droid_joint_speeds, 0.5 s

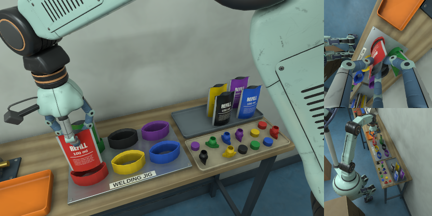R joints -27 17 86 -5 67 49, 452 223 174, 0 0 -100, 94 -35 0, 24, tips 0 -19 146, 18 10 145, -18 10 145. Torso joints 166. Camera 33 278 523, 63 -48 -61, -63 -77 -4

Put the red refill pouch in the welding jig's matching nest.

[0.03, 0.09, 0.05, 0.04, -0.10, -0.02, 0.94, 0.000, 0.000, 0.000, 0.000, 0.000, 0.000, 0.000, 0.000, 0.000, 0.000]
